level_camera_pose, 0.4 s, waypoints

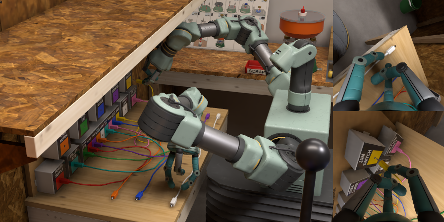R -90 711 1811, -57 80 17, 77 59 -24, 13, tips 0 28 101, 7 3 143, -7 2 143. L 22 803 1243, -18 81 -56, -25 -59 -77, 29, tips 0 -28 102, 17 -10 146, -17 -10 146. Base. Camera 846, 0 42 91, 100 1 0
R477678703443580517577559476013t500500500i500500500m500500500 L505701561482581444475441423029t500500500i500500500m500500500 B500500500

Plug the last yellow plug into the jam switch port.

R475678703449584515581554477000t500500501i493499497m508499495 L506701561482581444475441423029
